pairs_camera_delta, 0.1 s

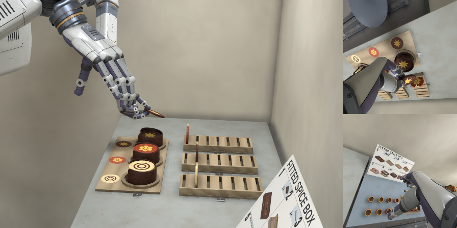R -130 -38 981, -2 94 33, 90 17 -40, 96, tips 15 -12 123, 21 106 124, 4 106 125, -13 107 122, -28 104 102. L -89 -14 1746, 89 36 26, 38 -92 -4, 2, tips 15 -37 124, 24 -54 126, 7 -55 125, -10 -42 56, -22 -42 51. Base. Camera 1511, 2 -94 -33

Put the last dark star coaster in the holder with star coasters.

R: position x=+0 y=+0 z=+0 | L: position x=-15 y=+22 z=+7 rotation rx=+8.8 ry=+13.1 rz=+3.9 grip=-2 thumb thumb_x=+1 thumb_y=-14 thumb_z=-5 index index_x=-2 index_y=+8 index_z=-3 middle middle_x=-1 middle_y=+6 middle_z=-3 ring ring_x=+0 ring_y=+0 ring_z=+0 little little_x=+0 little_y=+0 little_z=+0
